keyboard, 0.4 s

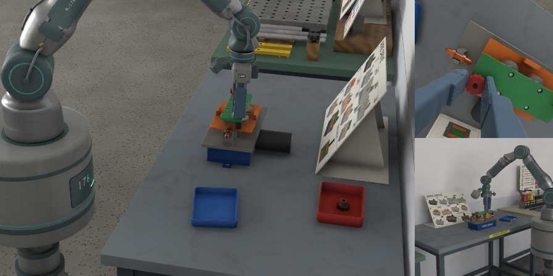R 98 797 1694, -2 100 0, 1 0 100, 26. Base. Camera 941, 1 46 89, 100 -2 0

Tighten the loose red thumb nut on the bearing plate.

> d9 s5 e51 x26
